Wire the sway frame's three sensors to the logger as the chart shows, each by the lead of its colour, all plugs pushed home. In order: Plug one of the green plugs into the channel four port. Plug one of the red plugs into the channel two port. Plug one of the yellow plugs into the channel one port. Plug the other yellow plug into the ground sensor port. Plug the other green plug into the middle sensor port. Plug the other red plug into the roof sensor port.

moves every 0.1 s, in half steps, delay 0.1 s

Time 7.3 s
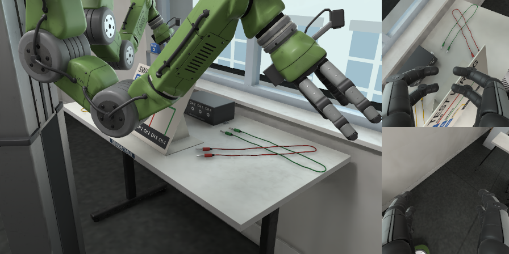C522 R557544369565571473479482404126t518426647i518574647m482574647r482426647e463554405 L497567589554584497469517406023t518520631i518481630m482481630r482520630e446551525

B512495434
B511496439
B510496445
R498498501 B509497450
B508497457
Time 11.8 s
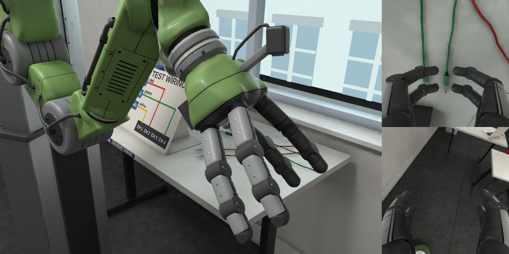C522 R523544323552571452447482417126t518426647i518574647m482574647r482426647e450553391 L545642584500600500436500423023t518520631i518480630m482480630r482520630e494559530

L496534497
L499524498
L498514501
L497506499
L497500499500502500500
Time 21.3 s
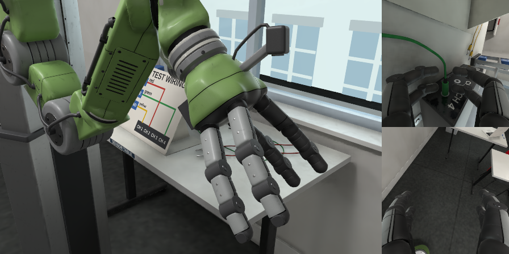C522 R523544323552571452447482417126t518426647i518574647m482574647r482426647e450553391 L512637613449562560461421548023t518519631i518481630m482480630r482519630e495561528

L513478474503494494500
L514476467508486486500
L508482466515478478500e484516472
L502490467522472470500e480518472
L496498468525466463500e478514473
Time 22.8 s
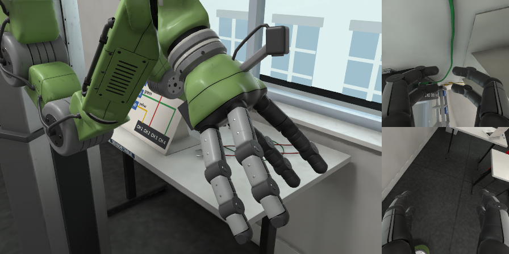C522 R523544323552571452447482417126t518426647i518574647m482574647r482426647e450554390 L512636591460575552415490448023t518519631i518481630m482480630r482519630e480569512

L501502477513452458500
L504500475512450459500
L505500472507450459500
L507500467504450461500
L508500461499448462500
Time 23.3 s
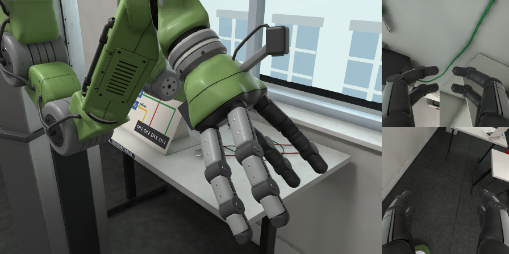C522 R523544323552571452447482417126t518426647i518574647m482574647r482426647e450554390 L514637582470586541456525414023t518519631i518481630m482480630r482519630e475569508

L510500456493448463500
L511500450489450463500
L514502442484450463500
L513504433479452466500
L513504433475458471500
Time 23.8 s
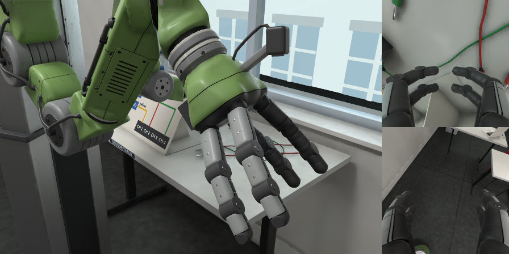C522 R523544323552571452447482417126t518426647i518574647m482574647r482426647e450554390 L518638567487597519510520403023t518519631i518481630m482480630r482519630e469569504

L512504439475468475500
L509504449478478480500
L505502463483484486500
L502502478489492492500
hold
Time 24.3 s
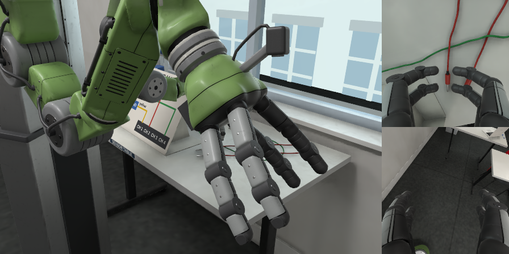C522 R523544323552571452447482417126t518426647i518574647m482574647r482426647e450554390 L521638554500600500531500405023t518519631i518481630m482480630r482519630e466568501

hold
hold
hold
L496522500500498500500
L495542498500496500500
L495544498
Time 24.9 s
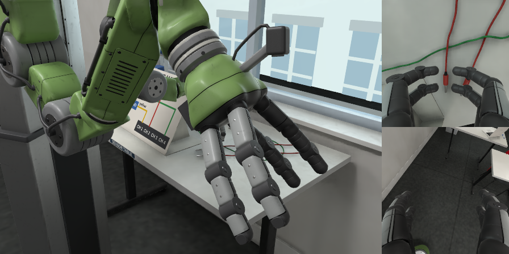C522 R523544323552571452447482417126t518426647i518574647m482574647r482426647e450554390 L520642554500600499532499405023t518519631i518481630m482480630r482519630e466568501

L497536499
L497526499
L498516501
hold
hold
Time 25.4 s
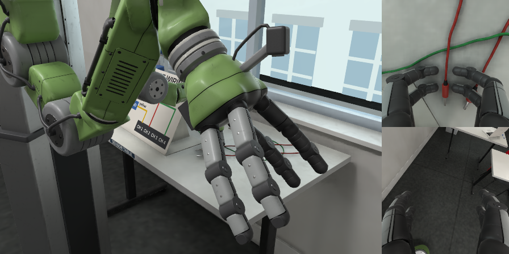C522 R523544323552571452447482417126t518426647i518574647m482574647r482426647e450554390 L520650554500600500532500405022t518519630i518481630m482480630r482519630e466569502

Lt500498500i500502500m500502500r500497500
Lt500496500i500505500m500505500r500495500
Lt500496500
Lt500496500i500505500m500505500r500495500
Lt500497500i500505500m500505500r500495500
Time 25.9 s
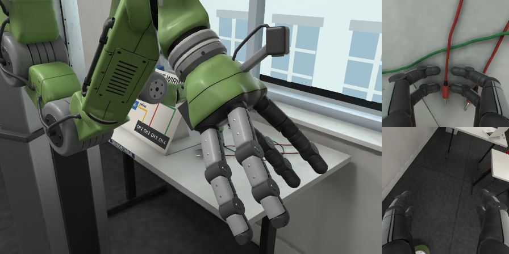C522 R523544323552571452447482417126t518426647i518574647m482574647r482426647e450554390 L520650554500600500533500405014t518515630i518485630m482484630r482515630e466569501

Lt500497500i500505500m500505500r500495500
Lt500497500i500505500m500499500r500501500
Lt500496500i500505500
Lt500496500i500505500r500501499
Lt500496500i500505500
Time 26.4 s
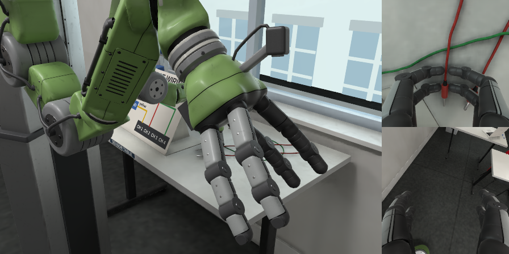C522 R523544323552571452447482417126t518426647i518574647m482574647r482426647e450554390 L520650554500600500533500405003t518511631i518491630m482485631r482514631e466569501

Lt500496500i500505500
Lt500495499i500506499
Lt500498498i500505497m500504498r500496499
Lt500493494i500512492m500512494r500488494
Lt500488491i500519486m500519489r500482489
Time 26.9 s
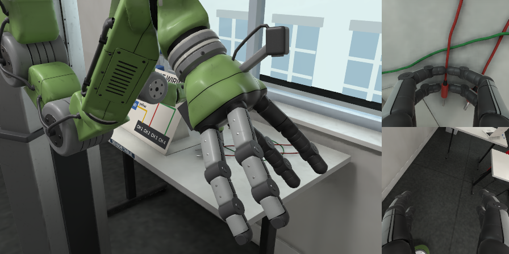C522 R523544323552571452447482417126t518426647i518574647m482574647r482426647e450554390 L520650554500600500533500405000t518509631i518494631m482486630r482513630e466569501

Lt500486490i500520485m500519488r500481488
Lt500487491m500518489
hold
hold
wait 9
R498496501 L498498501
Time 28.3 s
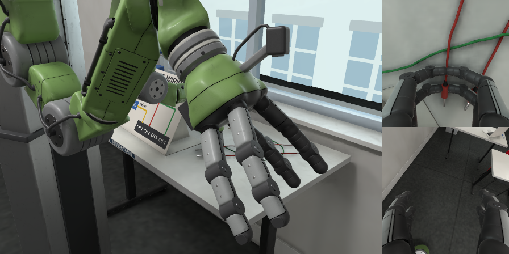C522 R523544323552571452447482417126t518426647i518574647m482574647r482426647e450554390 L520650554500600500532500405000t519507630i518496629m482488629r482512629e466569501

R498486501e497484504 L498486501e500492500
R497468499e500470500 L498468501e499482498
R496464500e503468498 L498464501e499476498
R496468500e503474498 L497470499e500476500
R498474501e502476499 L499476498e500476500
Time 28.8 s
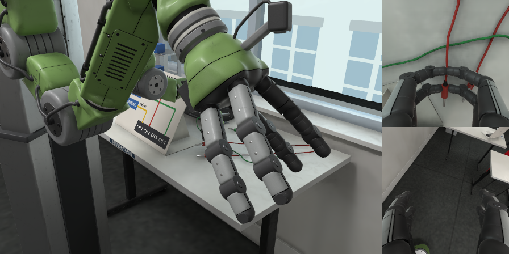C522 R523537323552571452447482417126t518426647i518574647m482574647r482426647e450547390 L520643554500600500532500405000t519507630i518496629m482488629r482512629e466565501

R500476500e501476502 L500476500e503476501
R498480501e499478503 L498480501e503476501
Re496484505 L498488501e503480501
hold
hold
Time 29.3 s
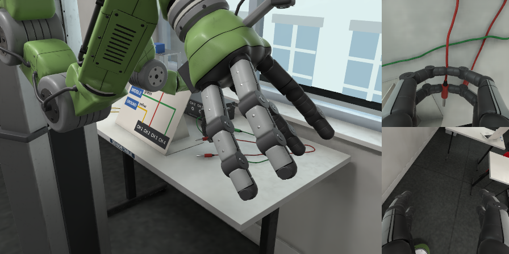C522 R524534323552571452447482417126t518426647i518574647m482574647r482426647e450543390 L520639554500600500533500405000t519507630i518496629m482488629r482512629e466560501

Re500500500 Le500500500
R497498499
hold
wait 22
L500480509503510505500
L503458519505522509500
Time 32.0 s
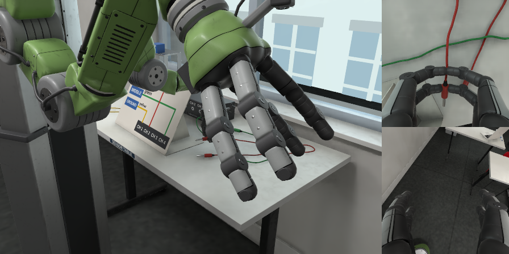C522 R523534323552571452447482417126t518426647i518574647m482574647r482426647e450543391 L520639554500600500533500405000t519507630i518496629m482488629r482512629e466559501

L508434527506536515500
L508418535506548519500
L509410541504554523500
L507412542500556525500
L506416540496554525500
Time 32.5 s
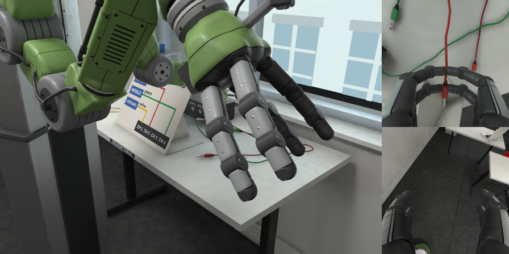C522 R523534323552571452447482417126t518426647i518574647m482574647r482426647e450543391 L522621561487599508496507400000t519507630i518496630m482488629r482512629e472557506

L505420538493554524500
L502424536491554525500
L499428535489552526500
L497434536486552524500
L496440534481552524500
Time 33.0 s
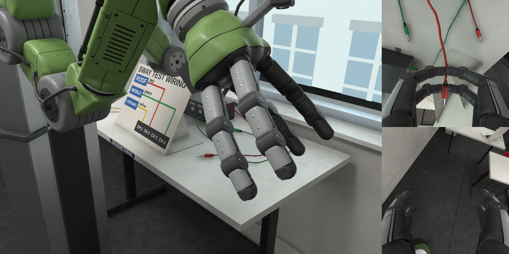C522 R523534323552571452447482417126t518426647i518574647m482574647r482426647e450543391 L523598573469594514443493418000t519507630i518496630m482488629r482512629e485549516

L495444532480550525500
L494448531477548524500
L491454530473548522500
L488460527472546520500
L485464527469544519500
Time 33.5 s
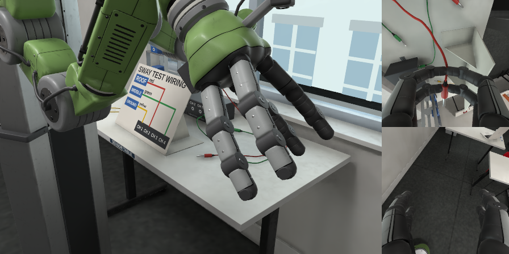C522 R524534323552571452447482417126t518426647i518574647m482574647r482426647e450543391 L521584581455588512417463458000t519507630i518496629m482488629r482512629e492537524

L484470525467544518500
L484478520469538515500
L485484515474532510500
L488488511479524507500
L490494508485516506500
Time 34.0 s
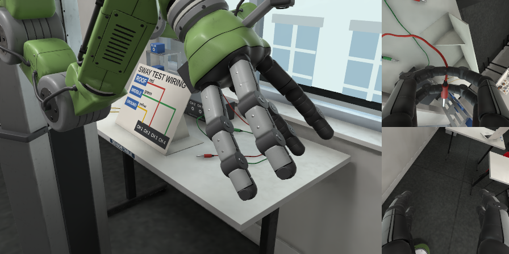C522 R523534323552571452447482417126t518426647i518574647m482574647r482426647e450543391 L518578587446584506416445501000t519507630i518496629m482488629r482511629e496527530

L495496503492508502500
hold
hold
hold
hold
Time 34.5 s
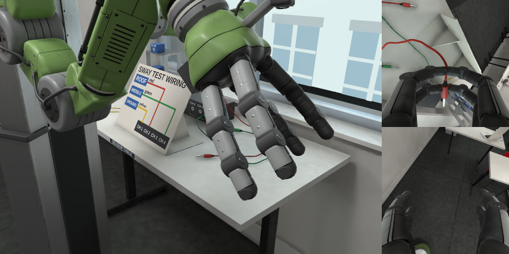C522 R523534323552571452447482417126t518426647i518574647m482574647r482426647e450543391 L517577588444583504417444509000t519507630i518496629m482488629r482511629e497526531

L497498499
B499501501
B498502504
B497502506
B496503508
B495505510
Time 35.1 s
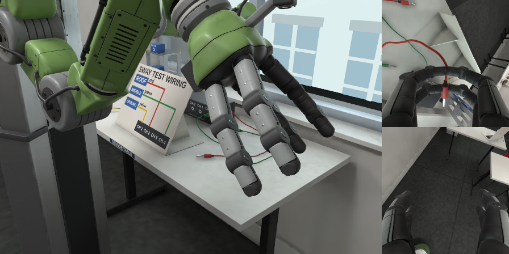C522 R525534326553571453449482416126t518426647i518574647m482574647r482426647e450543392 L514577590444583503417444507000t519507630i518496629m482488629r482512629e494526534

B494506513
B493506514
B493506515
B493507515
B493507516
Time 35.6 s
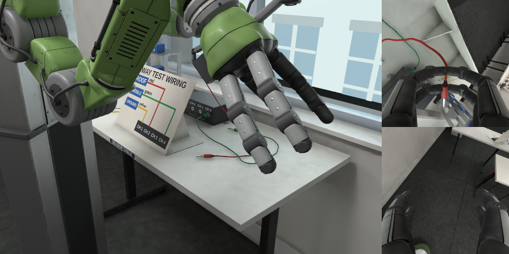C522 R530534336555571456453482413126t518426647i518574647m482574647r482426647e451543398 L505577599444583500417444503000t519507630i518496629m482488629r482512629e488526541

B492506515
B493506515
B494506514
B494505512
B495505510
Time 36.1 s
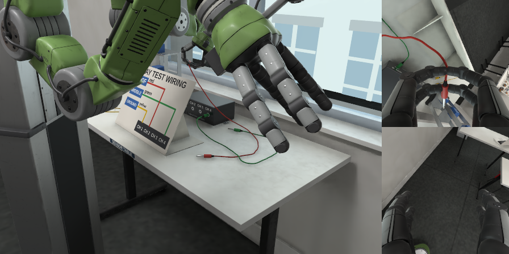C522 R534534346557571459458482411126t518426647i518574647m482574647r482426647e452543403 L494577608444583497417444498000t519507630i518496629m482488629r482512629e481526549

B496504508
B497502506
B498501503
B499501503
B497503507
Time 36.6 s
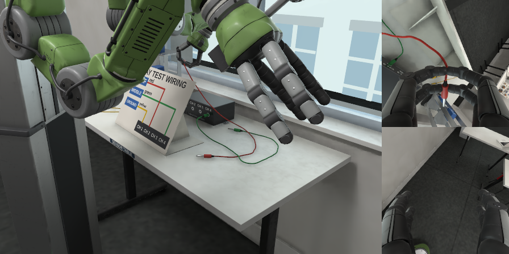C522 R535534350558571460460482410126t518426647i518574647m482574647r482426647e453543406 L490577610444583496417444496000t519507630i518496629m482488629r482512629e478526551

B495505511
B496504509
hold
hold
hold
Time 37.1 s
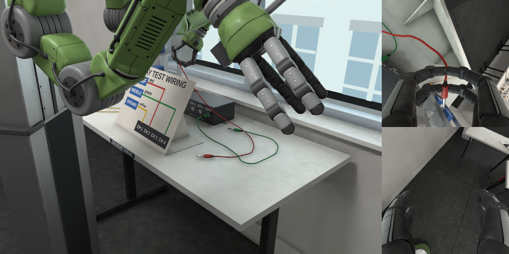C522 R536533355559570461462482409126t518426647i518574647m482574647r482426647e453543408 L486578615445583495417444495000t519507630i518496629m482488629r482512629e475526554

hold
hold
hold
hold
hold
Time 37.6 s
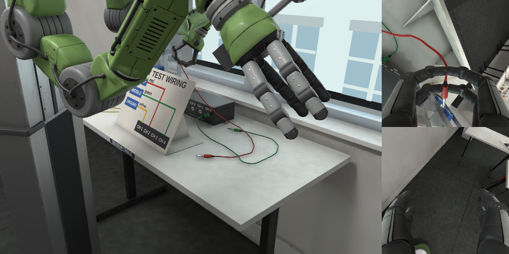C522 R537534354559571461462482409126t518426647i518574647m482574647r482426647e453543408 L486577614444583495417444494000t519507630i518496629m482488629r482512629e475526554

hold
hold
hold
hold
hold
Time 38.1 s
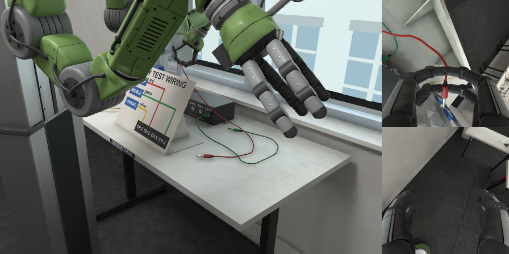C522 R537534354559571461462482409126t518426647i518574647m482574647r482426647e453543408 L486577614444583495417444494000t519507630i518496629m482488629r482512629e476526554

hold
hold
hold
hold
hold
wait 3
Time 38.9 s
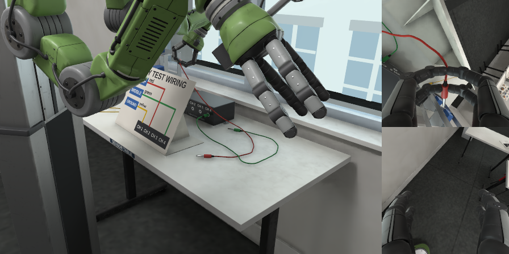C522 R537534354559571461462482409126t518426647i518574647m482574647r482426647e453543408 L486577614444583495417444494000t519507630i518496629m482488629r482512629e476526554

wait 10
L493502505509494507500
L487504511519486519500e513502506
L481508519529480528500e519496510
L477514525538478535500e524498513
L472518529544480540500e524508513
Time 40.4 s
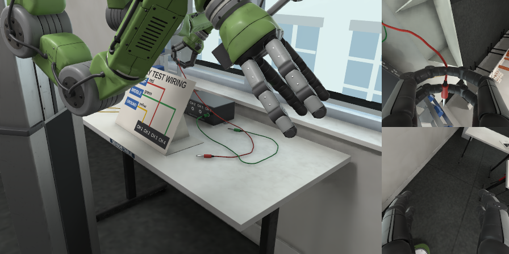C522 R537534354559571461462482409126t518426647i518574647m482574647r482426647e453542408 L483579617432573500429434475000t519507630i518496629m482488629r482512629e479526557

Re504500499 L467518533548484540500e521524512
L462522537550490540500
L456528539548498540500
L448540544540510541500
L443552548527520539500
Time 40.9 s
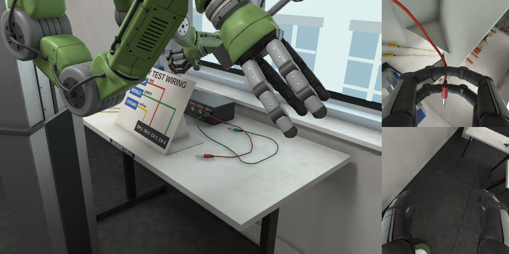C522 R537534354559571461462482409126t518426647i518574647m482574647r482426647e453543408 L473585628409539517459432439000t519507630i518496629m482488629r482512629e484534562

L449564541499530528500
L463570532471538514500
L479568518453538500500e468538469
L493562505445534490500e463534460
L503554497445532483500e465526459
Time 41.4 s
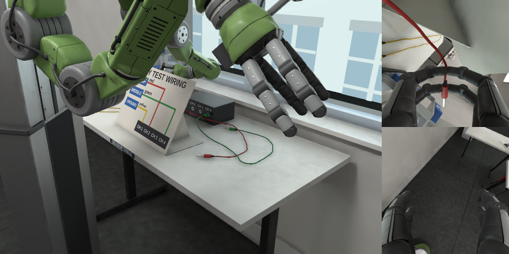C522 R537534354559571461462482409126t518426647i518574647m482574647r482426647e453542408 L463602638412530538456418464000t519507630i518496629m482488629r482511629e479541560

Re499498503 L511552494448532478500e466516463
L516552492451532475500
L519550489451532470500
L523548486455532467500
L527546486458532464500
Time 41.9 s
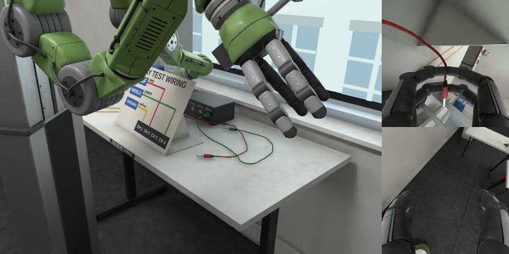C522 R537534354559571461462482409126t518426647i518574647m482574647r482426647e452542408 L468618636435566537436426520000t519507630i518496629m482488629r482511629e470544552

L528548484459532461500
L532548482460530459500
L534550482463528454500
L536548481466528453500
L532542482472524457500
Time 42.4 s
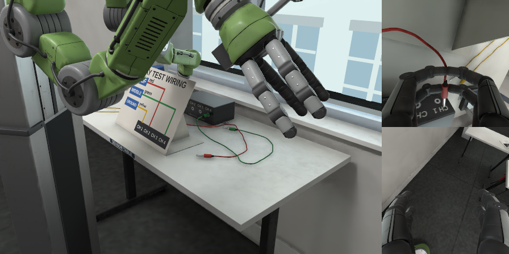C522 R537534354559571461462482409126t518426647i518574647m482574647r482426647e452542408 L477631631470593523427462557000t519507630i518496629m482488629r482511629e465544552

L527536486476518462500
L521528488480512469500
L514518491488508477500
L506508494493504487500
hold
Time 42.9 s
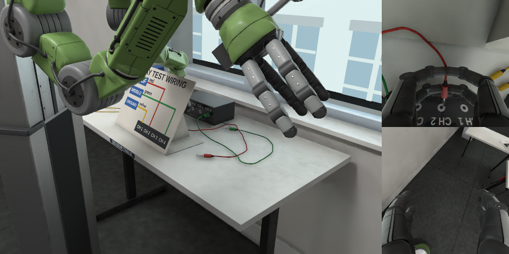C522 R537534354559571461462482409126t518426647i518574647m482574647r482426647e453542408 L486640627503600505431498573000t519506629i518496629m482488629r482511629e462543558

hold
Li500519487
hold
hold
hold
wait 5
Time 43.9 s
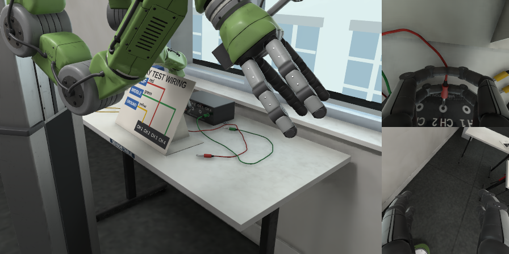C522 R537534354559571461462482409126t518426647i518574647m482574647r482426647e453542408 L486640627505600504432500573000t519507630i518496630m482488629r482512629e462543559

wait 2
Lm500518489
L500500500
L504500505
L510498509502500499500
L510498509
L509500507
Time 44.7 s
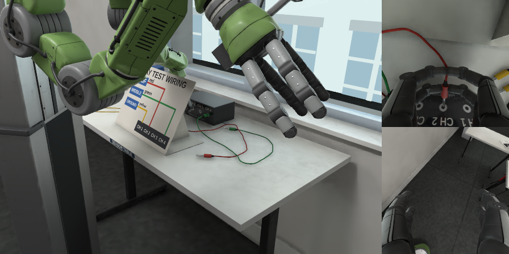C522 R537534354559571461462482409126t518426647i518574647m482574647r482426647e453542408 L488640629505600505432500573000t518507630i518496630m482488629r482512629e463542561

L510498509
L512496511
L512498511
L512496511
L514492514
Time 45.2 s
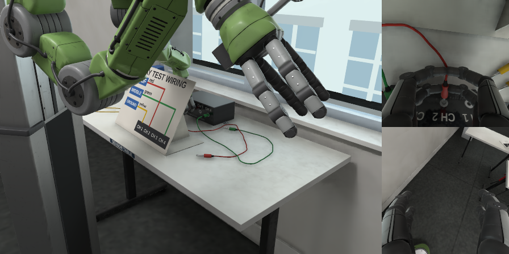C522 R537534354559571461462482409126t518426647i518574647m482574647r482426647e453542408 L490641631504600504432500573000t518507630i518496630m482488629r482512629e466541565

L517492519
L519494519
L519494519
L522492522
L523492524
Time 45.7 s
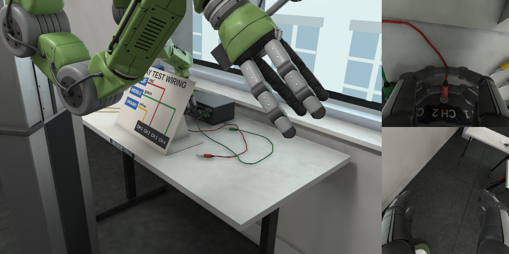C522 R536534353559571461462483409126t518426647i518574647m482574647r482426647e452542408 L493640633505600504431500573000t518507630i518496630m482488629r482512629e468538569

hold
hold
hold
L504496505
L497498499
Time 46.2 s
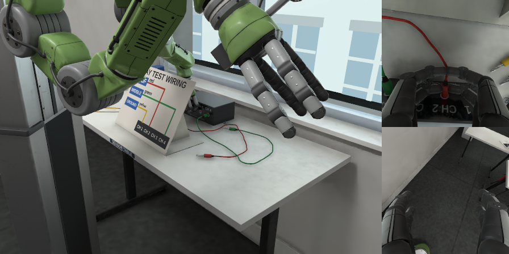C522 R536534354559571461462482409126t518426647i518574647m482574647r482426647e452542408 L494640634505600504432500573000t518507630i518496630m482488629r482512629e468538569

L495500498
L494500496
hold
hold
hold
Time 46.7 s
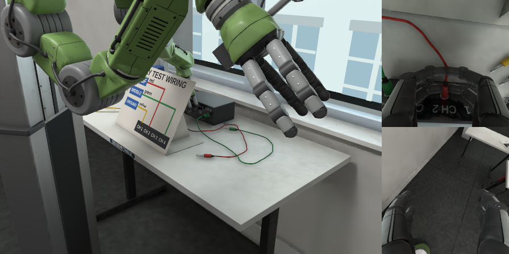C522 R537534354559571461462482409126t518426647i518574647m482574647r482426647e453542408 L494640634505600505432500573000t518507630i518496630m482488629r482512629e468539568

L497500499
L500500500
Lt500493494i500511491m500512493r500487492
Lt500504499i500497498m500501498r500498498
Lt500512501i500486501m500493502r500507501
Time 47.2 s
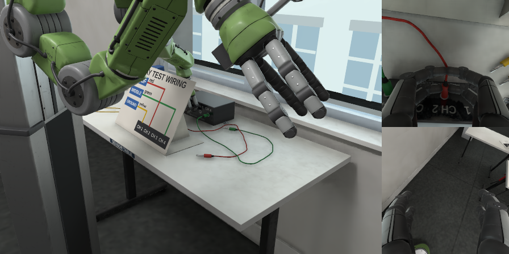C522 R537534354559571461462482409126t518426647i518574647m482574647r482426647e452542408 L494640634505600505432500573000t518507630i518496629m482488629r482512629e468538569

Lt500513502i500484502m500492502r500508501
Lt500510501i500486501m500492502r500508501
Lt500503500i500494501m500496501r500504501
Li500499500m500499500r500501500
Lt500499500m500501500r500499500
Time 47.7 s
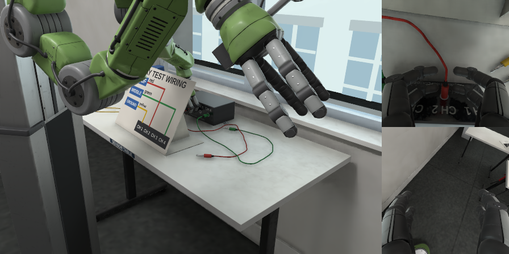C522 R537534354559571461462482409126t518426647i518574647m482574647r482426647e453542408 L494641634505600505432500573024t518520631i518480630m482480631r482520630e468539569

hold
hold
L497490499
L497484499
L497478499
L497472497
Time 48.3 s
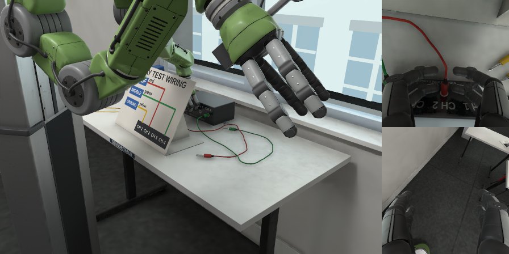C522 R537534354559571461462482409126t518426647i518574647m482574647r482426647e453542408 L494638634505600505432500573024t518520631i518480630m482480631r482520630e467539567

L495460498501502497500
L492452496503504497500
L491452499507508495500
L491456505513514493500
L494464513514520493500
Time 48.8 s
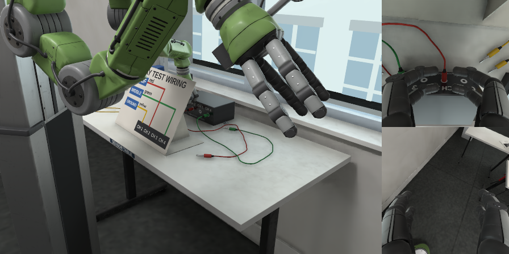C522 R537534354559571461462482409126t518426647i518574647m482574647r482426647e453542408 L493627634508599509435498576024t518520631i518480630m482481631r482520630e464539561

L502470518514524493500
L509466525513528493500
L508462529511528494500
L504460530509528495500
L499464526507528495500
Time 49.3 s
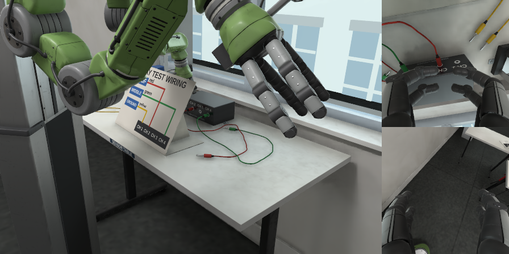C522 R537534354559571461462482409126t518426647i518574647m482574647r482426647e453542408 L495617641518597518458492590024t518520631i518480630m482481631r482519630e461539558

L497476516505518496500
L498490505
L497498499500500500500
hold
hold
hold
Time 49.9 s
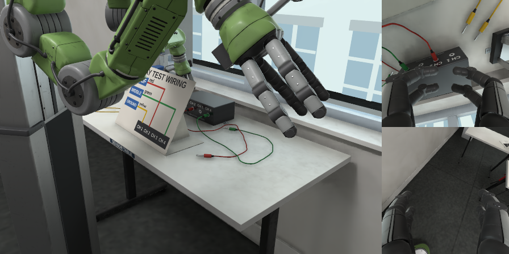C522 R537534354559571461462482409126t518426647i518574647m482574647r482426647e453542408 L495614644521596518465490593024t518520631i518480630m482481631r482519630e461538560

hold
L499498496
B499501500
L501498496
L501498496 B499501500
L501498496 B499502501
L502498495 B498502501
